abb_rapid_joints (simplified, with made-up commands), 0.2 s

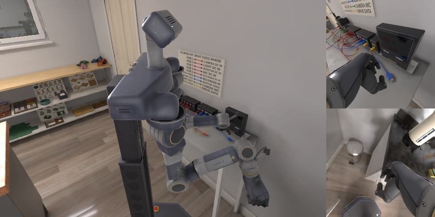R joints -45 13 36 105 -30 -102 62, 428 -186 109, -4 22 -97, 46 -86 -21, 6, tips 17 32 106, 18 62 108, 6 43 74, -10 40 66, -22 39 59. L joints -20 2 13 100 -44 -92 114, 433 308 83, 43 10 -90, 23 -97 0, 11, tips 17 -28 106, 17 -65 107, 6 -43 71, -10 -40 65, -21 -39 59. Torso joints 723. Base. Camera 128 -698 835, -10 86 -49, 100 8 -5
T_ROB_R: MoveAbsJ [-44.6,13.1,35.8,105.1,-30.4,-101.7,62.3], v10, fine, tool0;
T_ROB_R: g_MoveTo 5.9;
T_ROB_R: Set_thumb [17.1,31.9,106.1];
T_ROB_R: Set_index [18.0,62.4,108.3];
T_ROB_R: Set_middle [5.8,43.4,73.6];
T_ROB_R: Set_ring [-9.9,40.3,65.7];
T_ROB_R: Set_little [-21.5,38.9,59.5];
T_ROB_L: MoveAbsJ [-20.3,1.8,12.9,99.7,-44.0,-91.6,114.4], v10, fine, tool0;
T_ROB_L: g_MoveTo 10.7;
T_ROB_L: Set_thumb [16.9,-28.3,106.3];
T_ROB_L: Set_index [17.5,-65.4,107.5];
T_ROB_L: Set_middle [6.3,-42.7,70.9];
T_ROB_L: Set_ring [-9.8,-40.3,65.2];
T_ROB_L: Set_little [-21.1,-39.3,58.8];
Set_torso [723.2];
Set_base [0.0,0.0,0.0];

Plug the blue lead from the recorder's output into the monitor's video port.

T_ROB_R: MoveAbsJ [-44.6,13.1,35.8,105.0,-30.4,-101.6,62.3], v10, fine, tool0;
T_ROB_R: g_MoveTo 5.5;
T_ROB_R: Set_thumb [16.4,31.8,106.0];
T_ROB_R: Set_index [17.9,61.9,108.2];
T_ROB_R: Set_middle [5.7,43.6,73.9];
T_ROB_R: Set_ring [-9.9,40.2,65.1];
T_ROB_R: Set_little [-21.3,38.8,59.5];
T_ROB_L: MoveAbsJ [-17.9,-1.8,14.7,104.8,-36.9,-84.3,94.0], v150, fine, tool0;
T_ROB_L: g_MoveTo 12.5;
T_ROB_L: Set_thumb [16.9,-27.4,106.5];
T_ROB_L: Set_index [17.4,-65.1,107.5];
T_ROB_L: Set_middle [6.3,-43.8,74.5];
T_ROB_L: Set_ring [-9.7,-40.4,66.1];
T_ROB_L: Set_little [-20.8,-39.3,59.2];
Set_base [0.2,0.1,0.0];
